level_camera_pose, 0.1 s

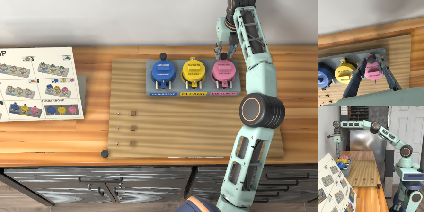R 254 1108 725, 0 100 0, 99 0 11, 35. Base. Camera 1239, 1 91 42, 100 -1 0
R563777431500600500599500511035 B500500500

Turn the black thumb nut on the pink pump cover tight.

R563777431500600500585500553035
